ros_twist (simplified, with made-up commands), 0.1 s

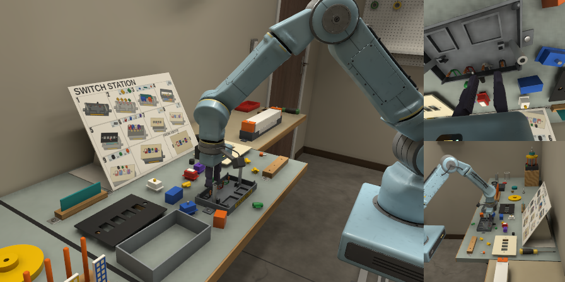R 517 263 49, 0 0 -100, -1 100 0, 29. Camera 125 903 437, 49 -80 -34, -84 -54 5

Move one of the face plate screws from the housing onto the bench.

twist: {linear: {x: -0.002, y: 0.003, z: -0.034}, angular: {x: -0.07, y: -0.05, z: 0.09}}
gripper: {position: 0.029}
